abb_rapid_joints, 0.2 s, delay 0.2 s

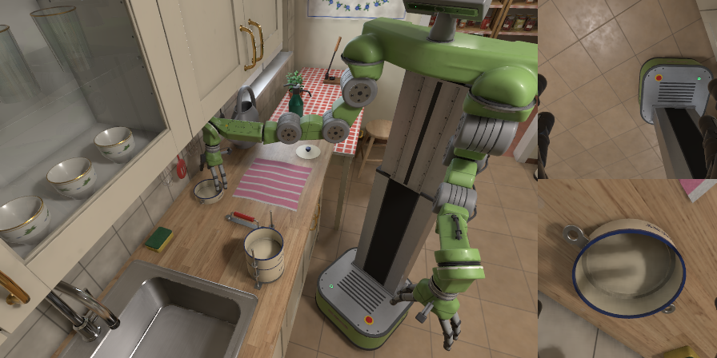R joints 46 22 52 23 152 108 16, 501 -592 84, 18 -2 -98, 11 99 0, 126, tips 19 -84 140, 18 85 140, -18 84 140, -18 -84 140. L joints 22 -35 90 58 62 -150 130, 415 329 136, 0 0 -100, 0 -100 0, 126, tips 18 74 147, 18 -74 147, -18 -74 147, -18 74 147. Torso joints 827. Base. Camera 910 357 940, -45 -60 -66, -77 64 -5
T_ROB_R: MoveAbsJ [46.1,21.7,51.9,23.1,152.1,107.9,16.0], vmax, fine, tool0;
T_ROB_R: g_MoveTo 126.1;
T_ROB_R: Set_thumb [18.8,-84.3,140.1];
T_ROB_R: Set_index [18.4,84.6,140.1];
T_ROB_R: Set_middle [-18.4,84.5,140.5];
T_ROB_R: Set_ring [-18.4,-84.5,140.2];
T_ROB_L: MoveAbsJ [21.7,-34.5,90.1,58.0,61.9,-150.1,130.2], vmax, fine, tool0;
T_ROB_L: g_MoveTo 126.1;
T_ROB_L: Set_thumb [18.4,74.0,146.6];
T_ROB_L: Set_index [18.4,-74.1,146.5];
T_ROB_L: Set_middle [-18.4,-74.1,146.5];
T_ROB_L: Set_ring [-18.4,74.1,146.5];
Set_torso [826.8];
Set_base [0.0,0.0,0.0];

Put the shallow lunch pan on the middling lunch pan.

T_ROB_R: MoveAbsJ [45.1,24.9,48.1,22.1,153.0,105.9,17.2], vmax, fine, tool0;
T_ROB_R: Set_thumb [18.8,-85.1,140.1];
T_ROB_R: Set_index [18.4,85.3,140.0];
T_ROB_R: Set_middle [-18.4,84.5,140.4];
T_ROB_R: Set_ring [-18.4,-85.1,140.2];
T_ROB_L: MoveAbsJ [21.7,-34.4,90.1,58.0,61.9,-150.1,130.2], vmax, fine, tool0;
Set_base [0.1,0.0,0.0];
